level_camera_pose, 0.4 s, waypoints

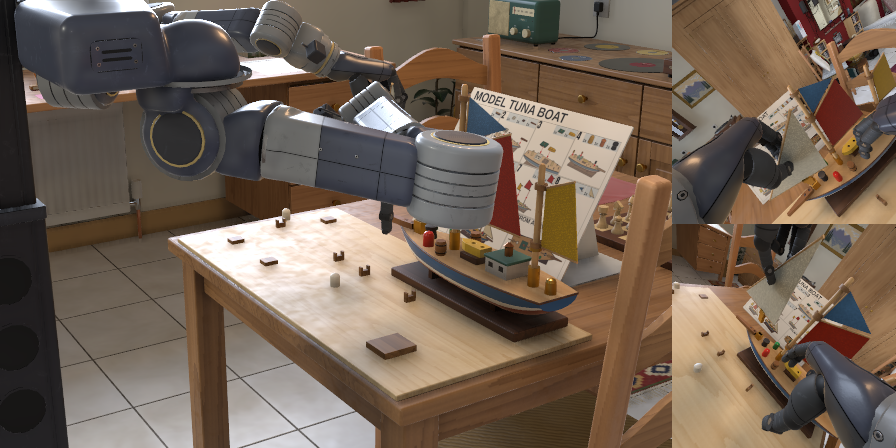R 102 467 1429, 1 98 21, 59 -18 79, 85, tips 15 -3 124, 23 97 125, 6 97 125, -10 40 66, -21 39 60. L 84 364 1579, 35 94 4, -90 35 -25, 0, tips 15 -40 123, 24 -53 125, 6 -54 125, -10 -42 56, -22 -41 51. Base. Camera 651, 0 32 95, 100 1 0
R526617607501598521559482579085t500500500i500500500m500500500r500500500l500500500 L521591645535594504410535475000t500500500i500500500m500500500r500500500l500500500 B500500500

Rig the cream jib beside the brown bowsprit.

R528620605511598513568483571085r500500499l501500499 L534601652519598510416522451000t502487495i498508497m500506497r500501500l501501501
